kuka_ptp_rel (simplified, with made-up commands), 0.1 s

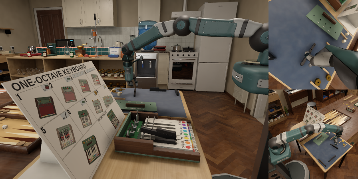R joints 10 73 42 65 -111, 714 -149 68, 12 -59 -80, -16 78 -60, 0, tips 56 62 106, 20 45 120, 6 40 64. Torso joints 635. Base. Camera 293 827 341, 37 -89 -28, -93 -38 -1

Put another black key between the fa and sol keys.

PTP_REL {A1 0.10, A2 0.28, A3 0.29, A4 -0.57, A5 -0.60}
